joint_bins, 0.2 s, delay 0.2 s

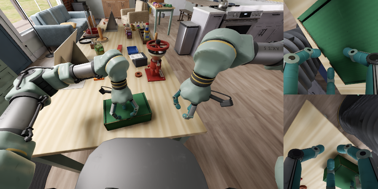R joints 106 44 -87 134 -109 112 123, 344 -173 949, 0 0 -100, -34 94 0, 33, tips 0 -25 146, 21 12 146, -21 12 147. L joints 83 28 -77 116 -122 122 62, 376 77 876, -20 -5 -98, 94 26 -20, 53, tips 0 39 145, 28 -16 144, -28 -16 144. Torso joints 262. Base. Head 0 47. Camera 105 -1 1297, 68 0 -73, 0 -100 0

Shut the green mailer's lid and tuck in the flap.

128 128 128 127 128 128 127 59 128 128 128 128 128 128 128 128 128 128 128 128 127 129 128 127 164 128 132 128 128 128 128 128 128 128 128 128 128 128 128 128
